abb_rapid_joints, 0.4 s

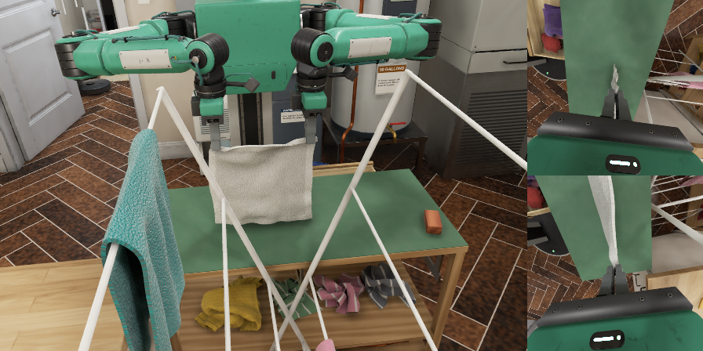R joints 97 30 -87 91 95 -96 -27, 623 -119 1085, 1 -1 -100, 100 -2 1, 4. L joints 96 27 -86 89 -85 97 151, 626 100 1084, 0 -1 -100, 100 -2 0, 5. Torso joints 652. Base. Camera 1498 -81 1531, -85 7 -53, 10 99 -4
T_ROB_R: MoveAbsJ [96.7,29.8,-87.1,91.3,95.0,-96.4,-27.1], vmax, fine, tool0;
T_ROB_R: g_MoveTo 4.4;
T_ROB_L: MoveAbsJ [95.6,27.5,-85.7,89.3,-85.0,96.7,151.1], vmax, fine, tool0;
T_ROB_L: g_MoveTo 4.5;
Set_torso [652.0];
Set_base [0.0,0.0,0.0];

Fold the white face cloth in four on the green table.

T_ROB_R: MoveAbsJ [94.7,32.1,-89.3,98.2,93.5,-93.1,-22.7], vmax, fine, tool0;
T_ROB_R: g_MoveTo 5.7;
T_ROB_L: MoveAbsJ [92.9,30.0,-86.8,96.4,-87.0,94.0,155.4], vmax, fine, tool0;
T_ROB_L: g_MoveTo 4.0;
Set_torso [649.4];
